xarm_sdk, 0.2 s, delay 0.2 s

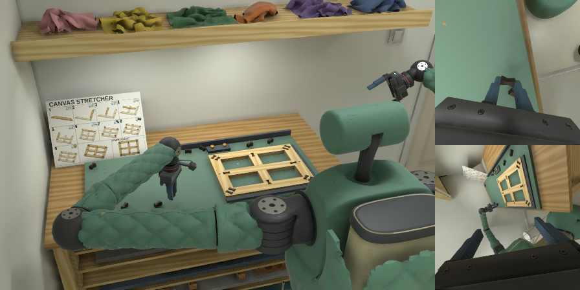R 630 -419 361, 3 86 -50, -10 -50 -86, 110. L 582 445 80, 0 0 -100, -86 51 0, 29. Base. Camera -743 615 1168, 81 -22 -55, -25 -97 0
right.set_servo_cartesian([630.4, -418.6, 361.0, -120.4, 4.2, -4.6])
right.set_gripper_position(850)
left.set_servo_cartesian([582.3, 445.4, 79.9, -180.0, 0.1, -120.6])
left.set_gripper_position(222)
base.move(0.0, 0.0, 0.0)

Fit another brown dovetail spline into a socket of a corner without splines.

right.set_servo_cartesian([631.5, -419.4, 360.1, -120.4, 4.1, -4.7])
left.set_servo_cartesian([617.4, 359.2, 104.4, -180.1, 0.2, -110.8])
left.set_gripper_position(137)
